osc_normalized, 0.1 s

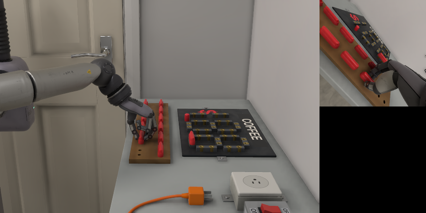R 477 -224 15, 0 1 -100, 100 -4 0, 9, tips 13 29 104, 19 50 105, 6 50 105, -9 34 52. Base. Camera 490 -1173 426, 3 94 -33, 100 -4 0

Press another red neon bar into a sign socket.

[0.030, 0.026, 0.074, 0.000, 0.000, 0.000, 1.00, 0.000, 0.000, 0.000, 0.000, 0.000, 0.000, 0.000, 0.000, 0.000, 0.000, 0.000, -0.010, 0.000, 0.000, 0.000]
